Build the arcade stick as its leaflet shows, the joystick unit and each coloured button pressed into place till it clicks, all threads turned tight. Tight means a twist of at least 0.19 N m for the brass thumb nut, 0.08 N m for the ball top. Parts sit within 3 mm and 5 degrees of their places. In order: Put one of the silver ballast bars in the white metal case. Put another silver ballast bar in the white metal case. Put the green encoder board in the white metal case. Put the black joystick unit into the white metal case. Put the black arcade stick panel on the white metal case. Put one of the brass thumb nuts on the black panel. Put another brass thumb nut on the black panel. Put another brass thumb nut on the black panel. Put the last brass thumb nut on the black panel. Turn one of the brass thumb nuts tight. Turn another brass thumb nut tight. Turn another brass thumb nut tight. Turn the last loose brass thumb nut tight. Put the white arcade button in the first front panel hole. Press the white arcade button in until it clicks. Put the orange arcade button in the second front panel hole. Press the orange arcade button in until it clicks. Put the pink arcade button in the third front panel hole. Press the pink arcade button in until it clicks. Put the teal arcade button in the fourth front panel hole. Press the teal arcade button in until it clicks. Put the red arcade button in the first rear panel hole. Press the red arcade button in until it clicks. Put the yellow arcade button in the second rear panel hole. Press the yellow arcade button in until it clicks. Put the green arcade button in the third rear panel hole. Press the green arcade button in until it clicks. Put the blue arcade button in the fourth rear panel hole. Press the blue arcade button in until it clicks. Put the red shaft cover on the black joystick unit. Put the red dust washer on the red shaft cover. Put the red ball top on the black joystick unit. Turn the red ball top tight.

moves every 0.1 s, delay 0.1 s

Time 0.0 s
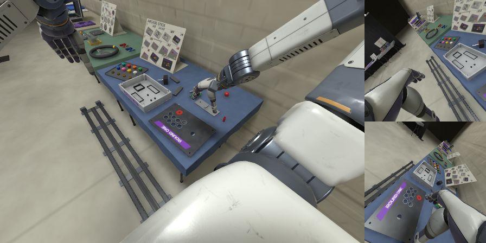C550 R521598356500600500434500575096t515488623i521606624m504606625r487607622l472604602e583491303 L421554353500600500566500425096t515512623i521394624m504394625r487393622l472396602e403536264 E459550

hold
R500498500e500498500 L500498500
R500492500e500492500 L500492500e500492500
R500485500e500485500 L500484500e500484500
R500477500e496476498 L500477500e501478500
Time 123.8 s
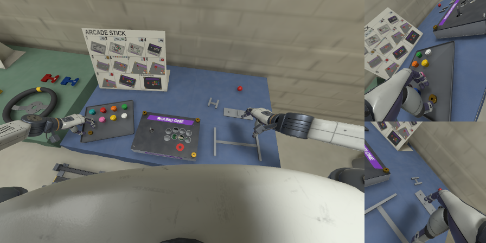C562 R577644320500600500481500598095t515491624i523601626m506602626r490540566l479539560e638555250 L365672326500600500438500422038t514480624i524427625m506427625r490460566l479461560e360570250 E497562

hold
hold
hold
L496508498
L492515496
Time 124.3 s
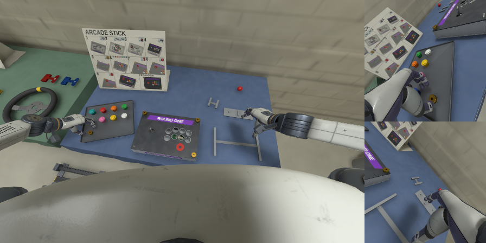C562 R577644320500600500481500598095t515491624i523601626m506602626r490540566l479539560e638555250 L365672326500600500438500422038t514480624i524427625m506427625r490460566l479461560e360570250 E497562

L493520496e506519500
L497519499
L500513499
hold
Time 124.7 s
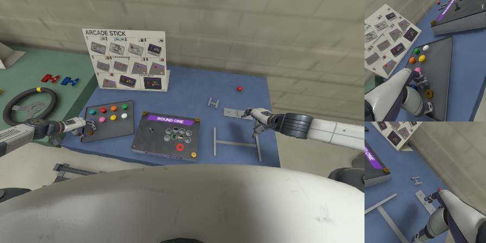C562 R577645320500600500481500598095t515491624i523601626m506602626r490540566l479539560e638555250 L363680325500600499438500422038t514480624i524427625m506427625r490460566l479461560e362578251 E497562

hold
L500500500t501495500i500505500m500505500
Lt501489500i500512500m500511500
Lt500489500m500511500
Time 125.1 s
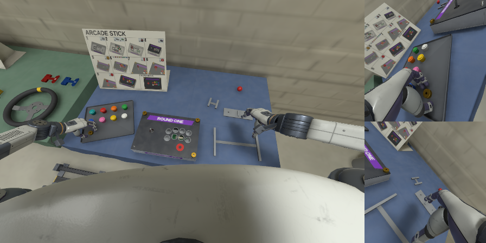C562 R577645320500600500481500598095t515491624i523601626m506602626r490540566l479539560e638555250 L363681325500600500438500422033t515478624i524430625m506429625r490460566l479461560e362578251 E497562

Lt500499500i499501500m500501500
Lt500496499i499501499m500501499r500500499l500500499
Lt501491497i499503498m500503498r500500497l501500497
Lt501487497i499507498m500507498
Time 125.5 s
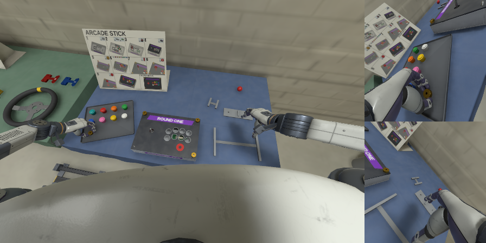C562 R577645320500600500481500598095t515491624i523601626m506602626r490540566l479539560e638555250 L363681325500600500438500422022t515472624i523435625m506435625r490460566l479461559e362578251 E497562

Lr500500497l501499497
Lt501490498r500500497l501499497
hold
Lr500500497l500500498
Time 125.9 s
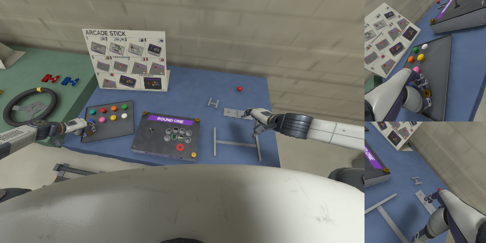C562 R577645320500600500481500598095t515491624i523601626m506602626r490540566l479539560e638555250 L363681325500600500438500422018t515469624i523437625m506436625r490460562l479460556e362578251 E497562

Lr500500497l500500498
L500494500
L500485500r500499498l500499498
L506474498
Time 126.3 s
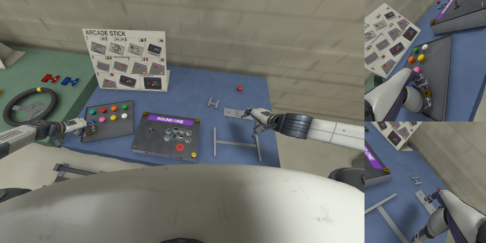C562 R577645320500600500481500598095t515491624i523601626m506602626r490540566l479539560e638555250 L363678325500600500438500422018t515470624i523437625m506437625r491460558l479460553e361576250 E497562

L517465494
L530467489r499499499l500499499
L542476486
L551486483
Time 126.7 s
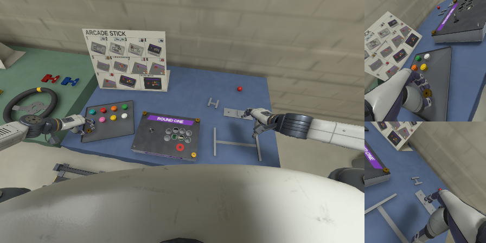C562 R577645320500600500481500598095t515491624i523601626m506602626r490540566l479539560e638555250 L374666321500600500438499422018t515470624i523437625m506437625r490459557l478459551e358565243 E497562

L554490483r500499499
L552491483
L550491484
L548491484
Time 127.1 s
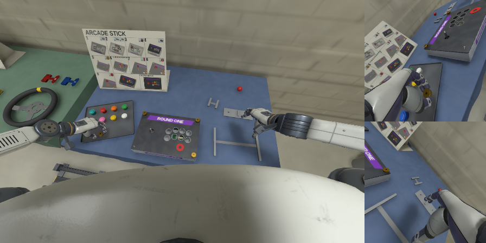C562 R577645320500600500481500598095t515491624i523601626m506602626r490540566l479539560e638555250 L395662315500600500438500422018t515470624i523437625m506437625r490458556l478458551e357561240 E497562

L546491485
L543492485
L546492484
L549491484
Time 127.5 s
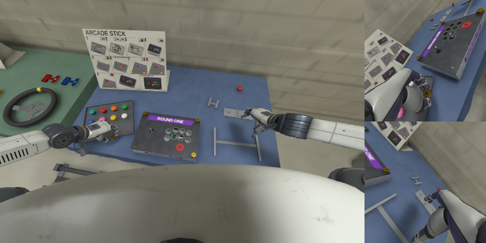C562 R577645320500600500481500598095t515491624i523601626m506602626r490540566l479539560e638555250 L411659309500600500438499422018t515470624i523437625m506437625r490458556l478458551e357560239 E497562

L551490484
L550491484
L539499488
L523508492
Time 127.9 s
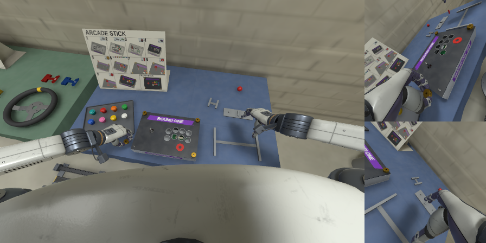C562 R577645320500600500481500598095t515491624i523601626m506602626r490540566l479539560e638555250 L431656303500600500438500422018t515470624i523437625m506437625r490458556l478458551e357565241 E497562

L509510496
hold
L500501500
hold
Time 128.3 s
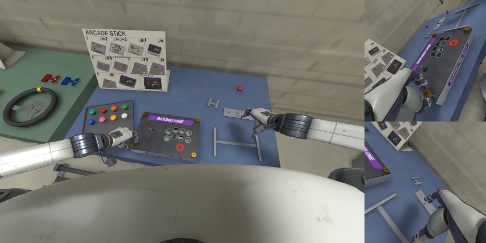C562 R577645320500600500481500598095t515491624i523601626m506602626r490540566l479539560e638555250 L435659301500600500438500422018t515470624i523437625m506437625r490458556l478458551e359570243 E497562

hold
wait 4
L500506500
L500512499
L501515499
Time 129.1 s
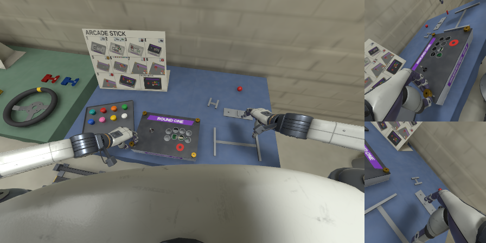C562 R577645320500600500481500598095t515491624i523601626m506602626r490540566l479539560e638555250 L435659301500600500438500422018t515470624i523437625m506437625r490458556l478458551e359571244 E497562

L500513500501500500500
L500508501
L500504501
L500501501
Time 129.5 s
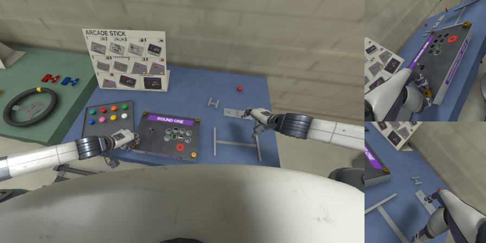C562 R577645320500600500481500598095t515491624i523601626m506602626r490540566l479539560e638555250 L435664301500600500438500422018t515470624i523437625m506437625r490458556l478458551e360574244 E497562

L500501501t500489497i500504499r500499499
L500502501
L500503500
hold
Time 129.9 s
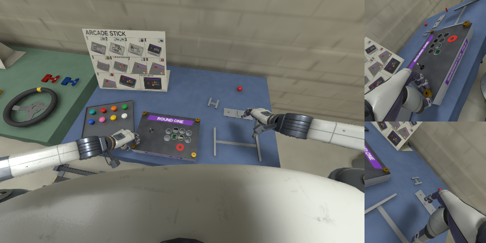C562 R577645320500600500481500598095t515491624i523601626m506602626r490540566l479539560e638555250 L435665302500600500438500422018t515470624i524437625m506437625r490457556l478458551e360575244 E497562

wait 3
Lt500495498i499502499m500502499
Lt500501500i500501500m500501500
Lt500502500i500498500m500498500
Lt500504500i500496500m500495500
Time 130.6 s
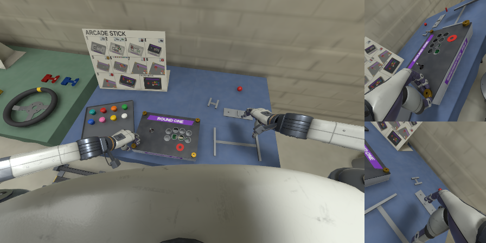C562 R577645320500600500481500598095t515491624i523601626m506602626r490540566l479539560e638555250 L435666301500600500438500422020t515471624i524437625m506437625r490457556l478458551e360575244 E497562

Li500496500
Lm500497500
Li500498500m500498500r500501504l500500502
Lt500501500l500501503
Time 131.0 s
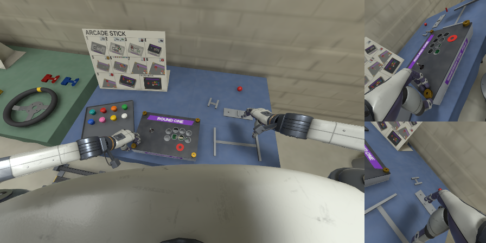C562 R577645320500600500481500598095t515491624i523601626m506602626r490540566l479539560e638555250 L435665302500600501438500422027t515474624i524433625m506432625r490457556l478458551e360575244 E497562

Lr500502507l501502506
Li500499501
Lr500500504l500500503
Lr500500502l500500502
